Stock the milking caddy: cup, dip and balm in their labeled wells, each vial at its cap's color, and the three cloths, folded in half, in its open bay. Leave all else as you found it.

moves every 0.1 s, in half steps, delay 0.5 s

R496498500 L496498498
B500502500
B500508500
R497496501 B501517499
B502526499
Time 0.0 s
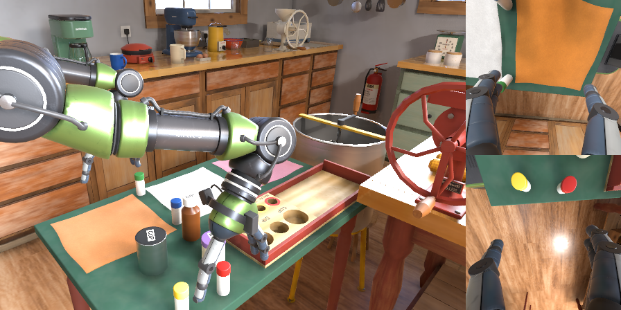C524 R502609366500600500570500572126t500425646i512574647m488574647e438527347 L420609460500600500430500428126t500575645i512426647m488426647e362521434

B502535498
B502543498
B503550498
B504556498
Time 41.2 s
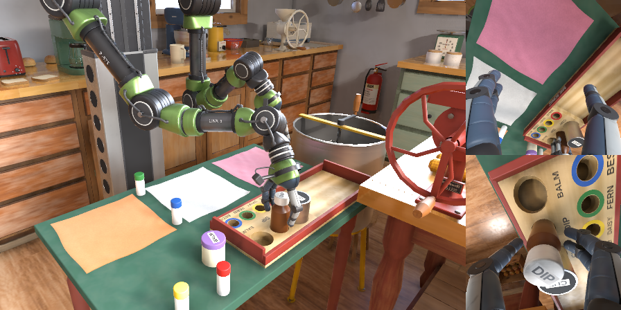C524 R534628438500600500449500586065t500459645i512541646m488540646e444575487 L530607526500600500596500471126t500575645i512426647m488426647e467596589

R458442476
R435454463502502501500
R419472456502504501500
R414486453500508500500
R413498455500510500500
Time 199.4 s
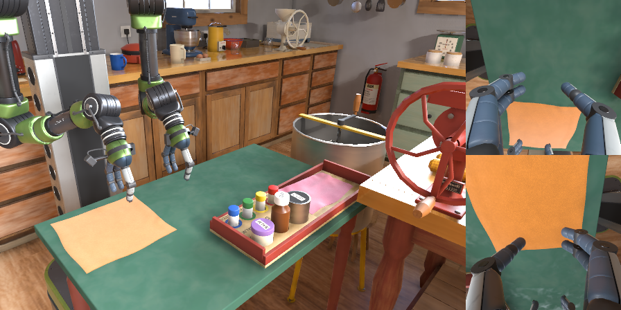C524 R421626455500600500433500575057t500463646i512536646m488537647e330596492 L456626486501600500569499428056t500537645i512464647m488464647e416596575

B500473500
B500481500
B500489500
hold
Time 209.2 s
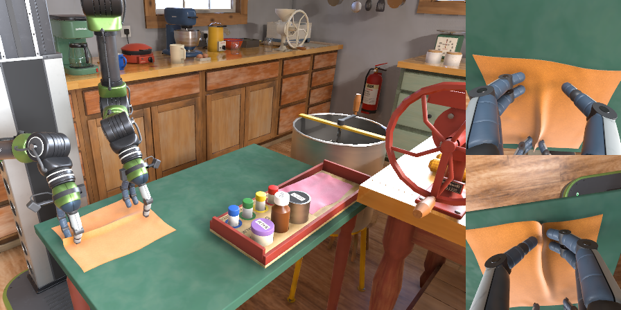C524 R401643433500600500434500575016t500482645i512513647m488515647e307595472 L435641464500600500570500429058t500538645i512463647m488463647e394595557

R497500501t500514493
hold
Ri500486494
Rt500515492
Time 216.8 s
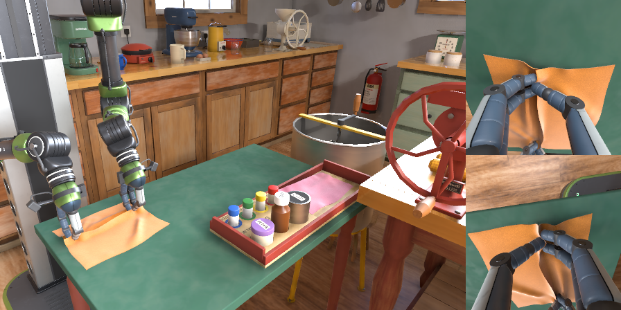C524 R401642433500600500434500575000t500494641i512505644m488505643e307595471 L432643464500600500571500429000t500491638i512482645m488483645e394595559

hold
Li500517493m500517493
hold
hold
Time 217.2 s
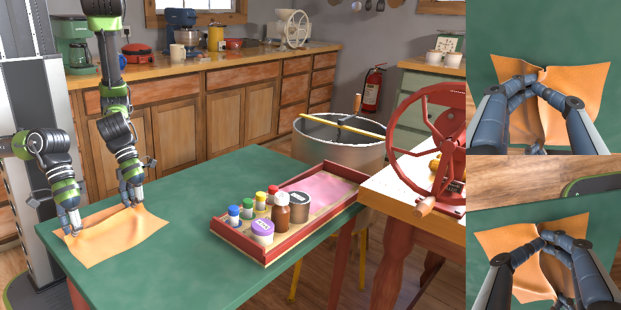C524 R401641433500600500434500575000t500494641i512505644m488505643e307595471 L432642465500600500571500429000t500490639i512482645m488483646e394595559

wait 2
R499494502 L501494498
R499490502 L503488497
R500484500 L504480495
R500480500 L507476494
R499474502 L508472493
R499472502 L510468493
R499468502 L511466494
R500466500 L511464494
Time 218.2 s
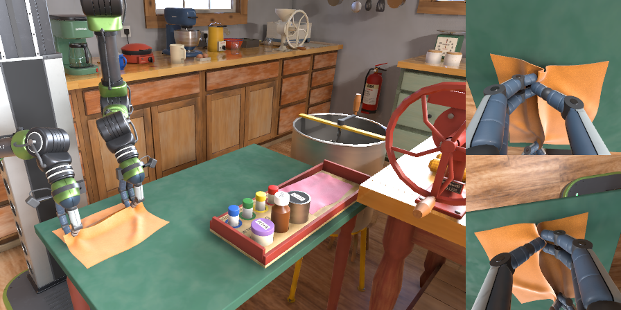C524 R401640433500600500434500575000t500494641i512505644m488505643e308595471 L432640464500600500571500429000t500490639i512482646m488483646e394595558

R500468500 L510468493
R501472498 L507472494
R500480500 L503482497
hold
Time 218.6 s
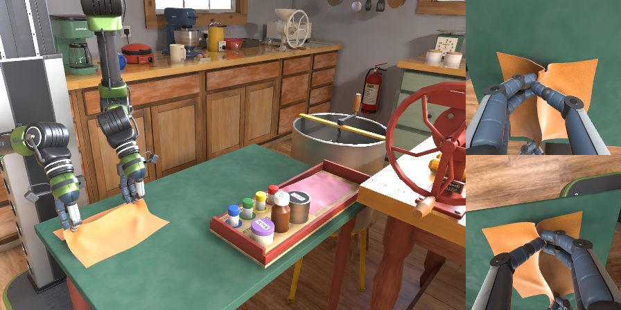C524 R401636433500600500434500575000t500494641i512505644m488505643e308596471 L434636463500600500571500429000t500490639i512482646m488483646e395595556

hold
hold
hold
hold
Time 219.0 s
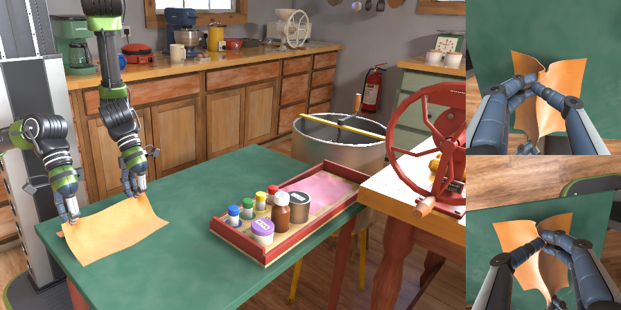C524 R401631432500600500434500575000t500494641i512505644m488505643e310596471 L436631462500600500571500429000t500490639i512482646m488483646e396596553

hold
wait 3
L499496502
R500492500 L500490500
R501482498 L501482498
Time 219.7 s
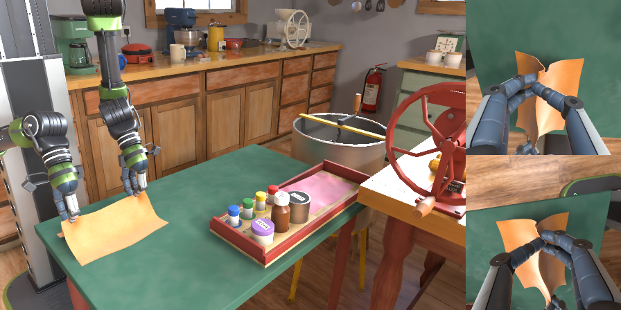C524 R401630432500600500434500575000t500494641i512505644m488505643e310596471 L436630461500600500571500429000t500490639i512482646m488483646e396596553

R504472495 L504472495
R508464493 L508462493
R511456490 L511454490
R513448486 L513448486
R517442483 L516444485
R517442482 L517442482
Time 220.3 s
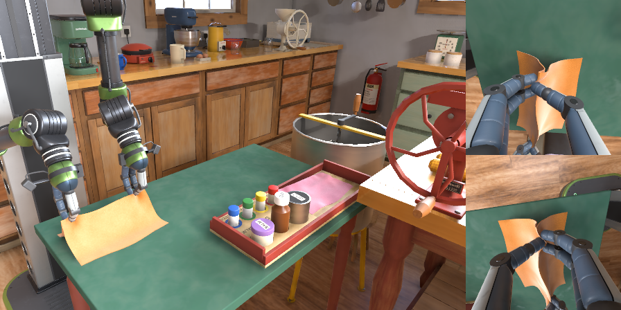C524 R402628432500600500434500575000t500494641i512505644m488505643e311596470 L436628461500600500571500429000t500490639i512482646m488483646e396596552

R520442481 L519442482
R520446481 L520444481
R519450482 L519448482
R517456482 L519454482
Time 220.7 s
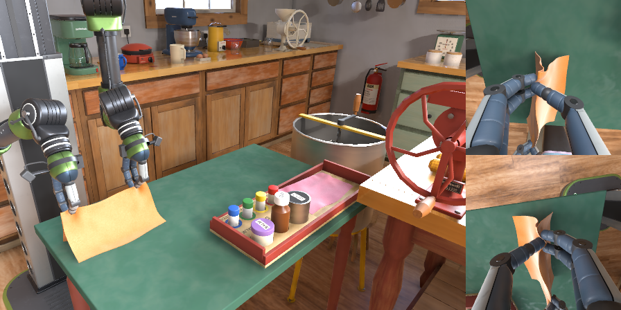C524 R404620430500600500434500575000t500494641i512505644m488505643e317596469 L439619459500600500571500429000t500490639i512482646m488483646e398596546

R517462483 L517462483
R513470486 L513470486
R508482493 L508482493
hold
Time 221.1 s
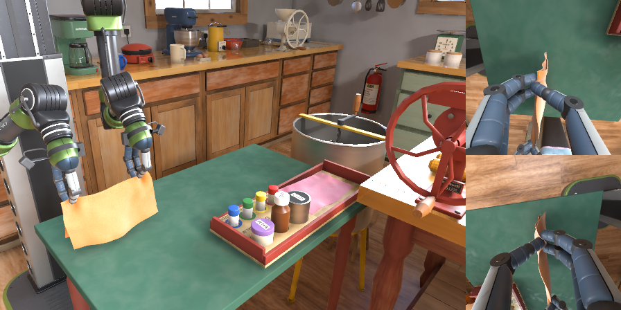C524 R407610426500600500433500575000t500494641i512505644m488505643e325596466 L442610455500600499571500429000t500490639i512482646m488483646e401596538

hold
hold
hold
B500502500
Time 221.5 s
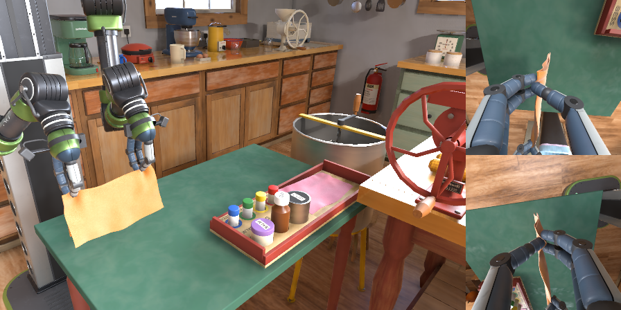C524 R410605423500600500434500575000t500494641i512505644m488505643e331595463 L445605453500600500571500429000t500490639i512482646m488483646e404595532

B500508500
B500517500
B499525500
B499533501
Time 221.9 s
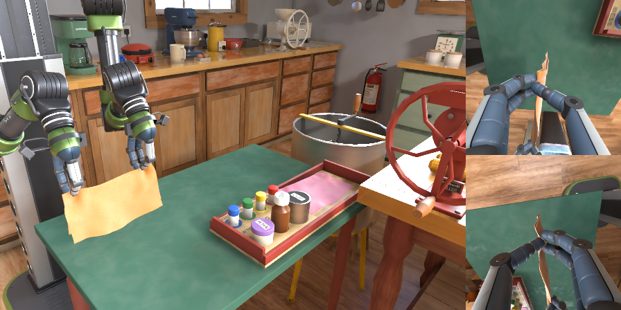C524 R410605423500600500434500575000t500494641i512505644m488505643e331595463 L445604453500600500571500429000t500490639i512482646m488483646e404595532

B499540501
B499547501
B499552500
B499558501
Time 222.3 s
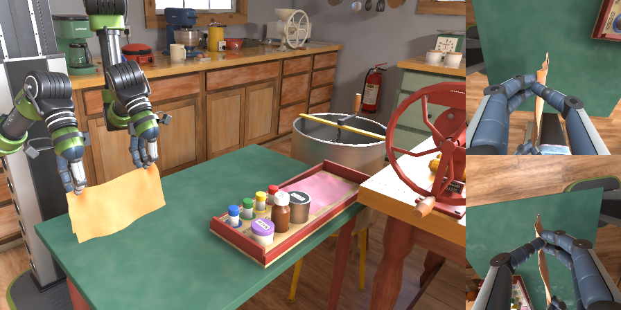C524 R414605427500600500434500575000t500494641i512505644m488505643e335595467 L449604456500600500571500429000t500490639i512482646m488483646e408595536

B499563501
B498568501
B498571501
B498574501
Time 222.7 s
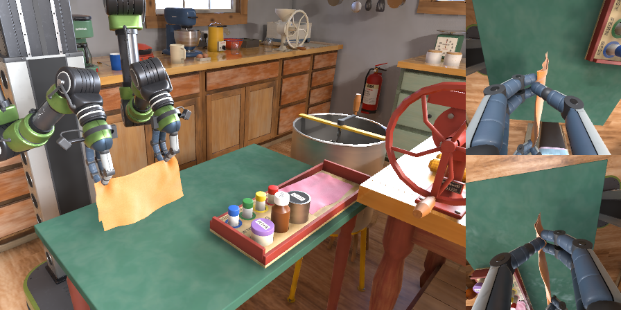C524 R427605441500600500433500575000t500494641i512505644m488505643e348595480 L462604470500600500571500429000t500490639i512482646m488483646e421595549

B498575501
B498576501
B498576501
B499575501
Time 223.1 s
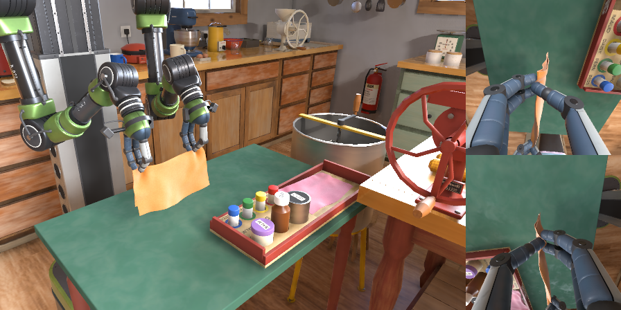C524 R447605460500600500433500574000t500494641i512505644m488505643e367595500 L481604489500600500571500430000t500490639i512482646m488483646e440595569

B499573501
B498570501
B498567501
L496498500 B499562501
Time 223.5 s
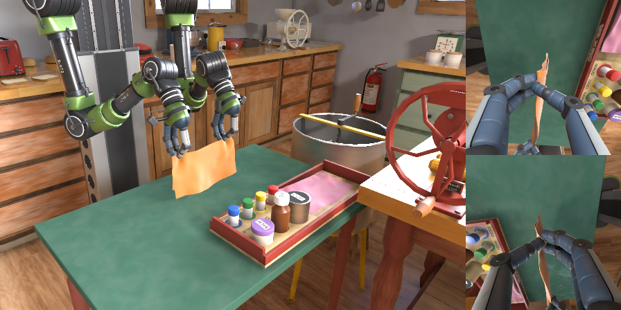C524 R469605483500600500433500574000t500494641i512505644m488505643e389595522 L503604512500600500571500430000t500490639i512482646m488483646e461595591

B499557501
B499551501
B499545501
B499538501
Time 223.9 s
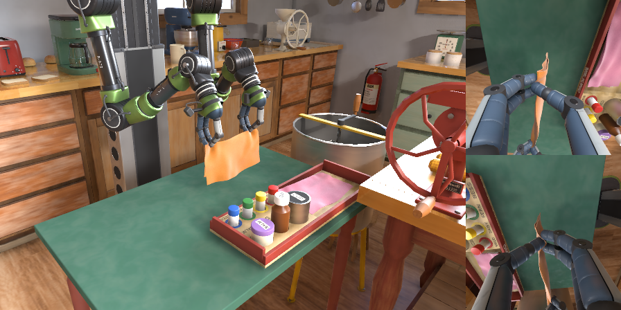C524 R489605504500600500433500574000t500494641i512505644m488505643e409595543 L524604533500600500571500430000t500490639i512482646m488483646e482595612

B499531500
B499523500
B500514500
B500506501
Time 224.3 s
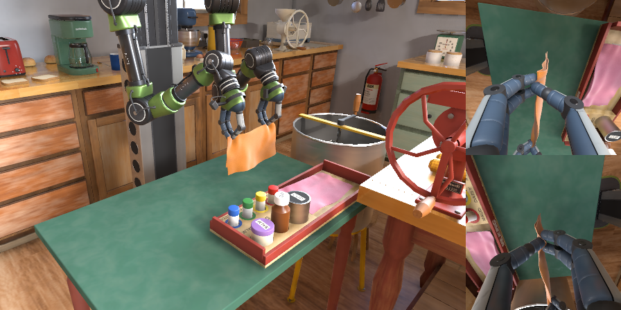C524 R505605519500600500433500574000t500494641i512505644m488505643e425595558 L539604549500600500572500430000t500490639i512482646m488483646e497595628

hold
hold
hold
hold
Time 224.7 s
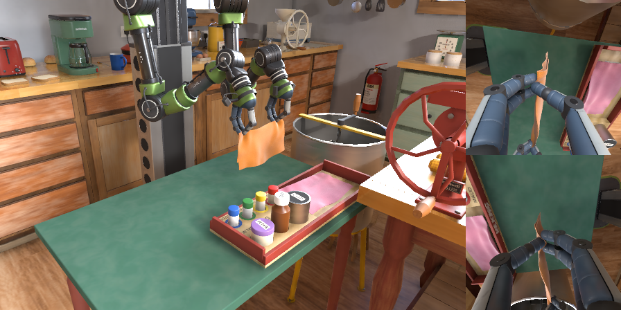C524 R512605527500600500432500574000t500494641i512505644m488505643e432595565 L546604557500600499572500430000t500490639i512482646m488483646e504595635

hold
hold
hold
hold
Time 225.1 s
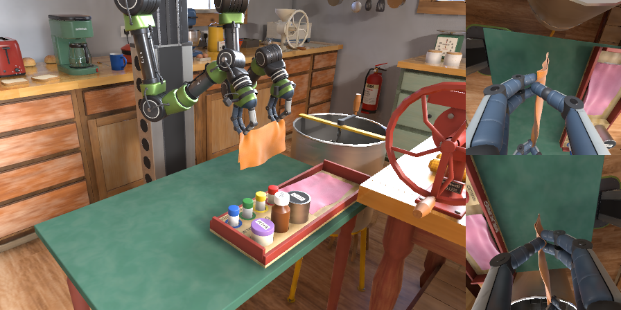C524 R512605527500600500432500574000t500494641i512505644m488505643e432595565 L546604556500600500572500430000t500490639i512482646m488483646e504595635

hold
hold
R505496489 L505496489
R513494473498498499500 L514494474
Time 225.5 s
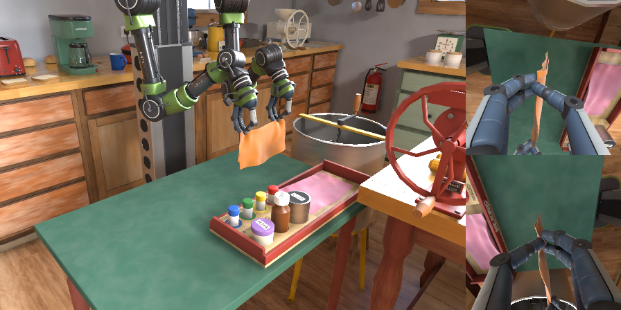C524 R512605527500600500432500574000t500494641i512505644m488505643e432595565 L546604557500600500572500430000t500490639i512482646m488483646e504595635

R524490454497496497500 L525492454
R531488442497496497500 L533492443500498500500
R539488439497496497500 L540490437
R544490439495498496500 L546490440
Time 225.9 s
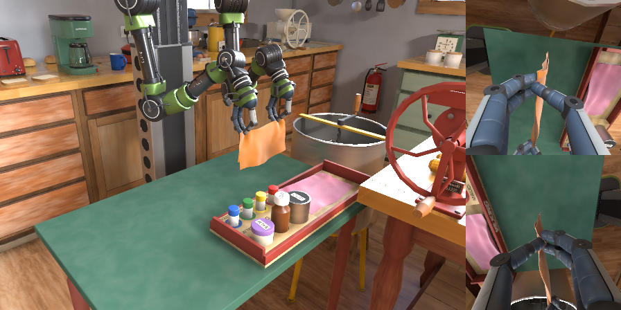C524 R512605527500600500432500574000t500494641i512505644m488505643e432595565 L546604556500600500572500430000t500490639i512482646m488483646e504595635

R548492443495498496500 L550490444
R551494447495500496500 L552492445
R553492447495500496500 L554492446
R556494446494500495500 L554494446
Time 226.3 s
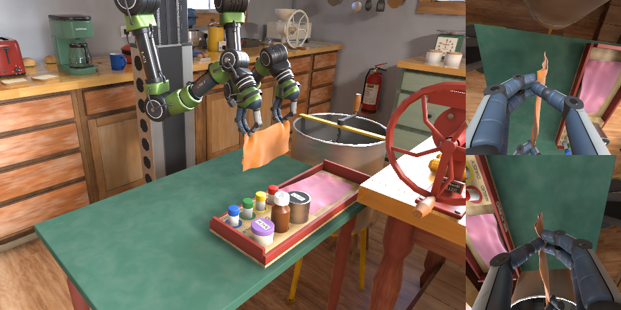C524 R517603518501600499431502572000t500494641i512505644m488505643e438594562 L551603547500600500572500431000t500490639i512482646m488483646e508593626

R556494446 L556494446
R556496446494500495500 L556496446
R554496446496500494500 L556494446497500497500
R554496446494500493500 L555496448
